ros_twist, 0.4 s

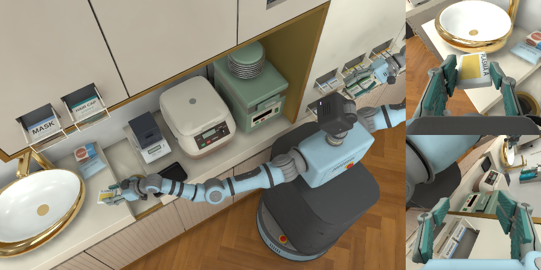R 142 -176 1183, 19 80 -57, 49 43 76, 77. L 333 866 988, 44 76 -48, 81 -57 -16, 54. Camera -365 711 2390, 46 -19 -87, -49 -87 -7

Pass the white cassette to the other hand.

right_twist: {linear: {x: 0.001, y: -0.001, z: 0.090}, angular: {x: 0.00, y: 0.00, z: 0.00}}
right_gripper: {position: 0.077}
left_twist: {linear: {x: 0.000, y: 0.000, z: 0.091}, angular: {x: 0.00, y: 0.00, z: 0.00}}
left_gripper: {position: 0.045}
